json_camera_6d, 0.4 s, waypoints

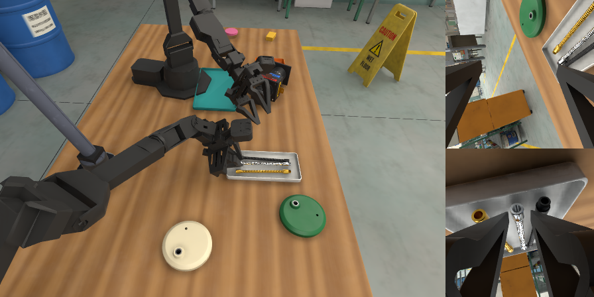R 48 35 726, 62 42 66, 4 -86 51, 19. L 100 -85 661, 51 85 -14, -24 30 92, 66. Camera 585, 1 -67 -75
{"right": {"position": [0.048, 0.035, 0.726], "rotation": [-0.785, 0.288, 0.549, 0.042, -0.859, 0.511], "gripper": 0.019}, "left": {"position": [0.100, -0.085, 0.661], "rotation": [-0.828, 0.432, -0.356, -0.241, 0.298, 0.923], "gripper": 0.066}}

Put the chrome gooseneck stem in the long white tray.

{"right": {"position": [0.043, 0.014, 0.686], "rotation": [-0.781, 0.282, 0.557, 0.050, -0.861, 0.506], "gripper": 0.035}, "left": {"position": [0.100, -0.085, 0.661], "rotation": [-0.828, 0.432, -0.356, -0.241, 0.298, 0.923], "gripper": 0.066}}
